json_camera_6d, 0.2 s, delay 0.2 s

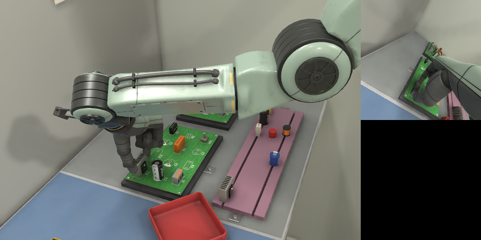R -90 85 859, 7 82 56, 44 -53 73, 23, tips 20 27 148, 20 84 150, 8 54 75, -14 52 68. Base. Camera 603, -7 -83 -56
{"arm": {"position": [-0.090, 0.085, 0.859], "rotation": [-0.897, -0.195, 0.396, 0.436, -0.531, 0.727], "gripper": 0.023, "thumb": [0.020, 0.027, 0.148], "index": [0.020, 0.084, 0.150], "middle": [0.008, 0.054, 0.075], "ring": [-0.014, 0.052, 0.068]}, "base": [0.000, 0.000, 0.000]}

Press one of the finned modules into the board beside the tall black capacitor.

{"arm": {"position": [-0.090, 0.083, 0.858], "rotation": [-0.899, -0.192, 0.395, 0.433, -0.533, 0.727], "gripper": 0.008, "thumb": [0.020, 0.040, 0.146], "index": [0.021, 0.071, 0.147], "middle": [0.008, 0.054, 0.075], "ring": [-0.014, 0.052, 0.067]}, "base": [0.000, 0.000, 0.000]}
